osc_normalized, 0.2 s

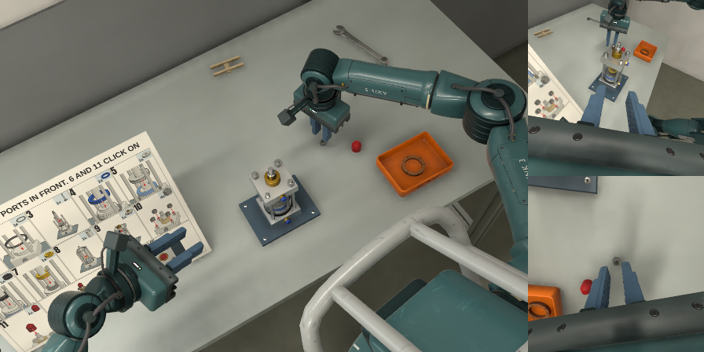R 582 -172 55, 1 0 -100, 94 33 1, 18. L 418 180 229, 31 -83 -47, -94 -35 -1, 30. Base. Camera 43 138 1019, 46 -14 -88, -47 -88 -11

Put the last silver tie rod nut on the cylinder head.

[0.007, -0.021, -0.051, 0.001, 0.000, 0.200, 0.66, 0.000, 0.000, 0.000, 0.000, 0.000, 0.000, 0.45, 0.000, 0.000, 0.000]
